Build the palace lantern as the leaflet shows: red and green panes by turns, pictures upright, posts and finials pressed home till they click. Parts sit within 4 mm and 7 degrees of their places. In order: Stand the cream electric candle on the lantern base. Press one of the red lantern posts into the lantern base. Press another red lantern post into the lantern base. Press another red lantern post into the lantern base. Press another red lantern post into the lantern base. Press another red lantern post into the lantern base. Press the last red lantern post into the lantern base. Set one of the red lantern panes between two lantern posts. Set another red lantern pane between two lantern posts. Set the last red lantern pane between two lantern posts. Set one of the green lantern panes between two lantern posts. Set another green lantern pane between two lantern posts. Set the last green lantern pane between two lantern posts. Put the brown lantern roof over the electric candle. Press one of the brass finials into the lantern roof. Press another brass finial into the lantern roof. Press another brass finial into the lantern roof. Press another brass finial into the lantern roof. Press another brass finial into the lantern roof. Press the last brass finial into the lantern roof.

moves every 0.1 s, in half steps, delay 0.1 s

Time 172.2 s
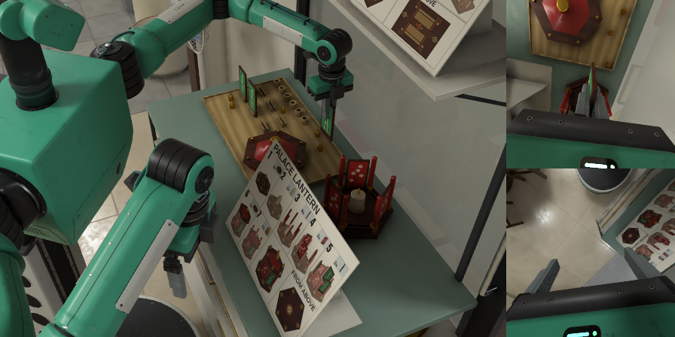C543 R466689392499600500531500595110e417673325 L541745554500600500591500541005e468685613

L547464412499498499500
L552464415499496499500
L562468422
L571480433501498499500e565488416
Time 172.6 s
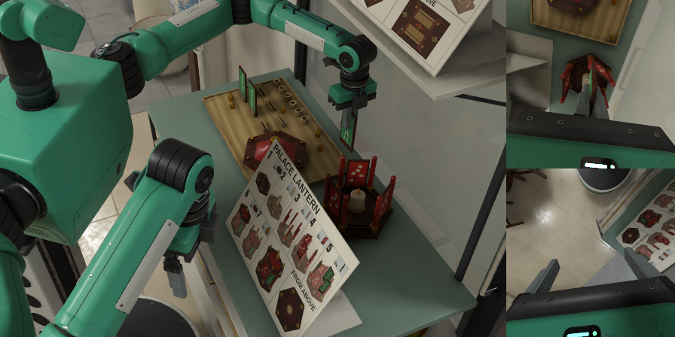C543 R466689392499600500531500595110e417673325 L552737535500600500590500543005e484682599

L581498458e554490422
L582520486499498499500
L564552511
L542580523
